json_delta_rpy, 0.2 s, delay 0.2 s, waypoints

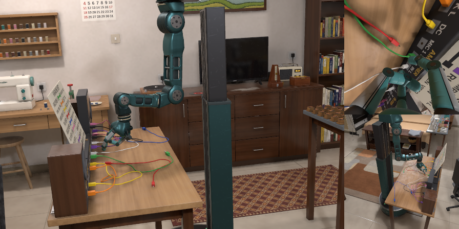R 412 92 71, 61 -2 -79, 79 -2 61, 37, tips 0 30 106, 22 13 153, -22 13 152. Base. Camera 184 1848 628, -4 -97 -23, -100 6 -5

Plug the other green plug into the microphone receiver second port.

{"arm": {"position": {"x": -69.5, "y": -6.8, "z": 0.3}, "rotation": {"roll": 0.1, "pitch": -1.3, "yaw": -16.5}, "thumb": {"thumb_x": 0.0, "thumb_y": -0.2, "thumb_z": -0.7}, "index": {"index_x": 1.0, "index_y": 0.4, "index_z": -1.5}, "middle": {"middle_x": -1.0, "middle_y": 0.9, "middle_z": -1.5}}, "base": {"forward": 0.3, "left": 0.0, "turn_left": 0.0}}
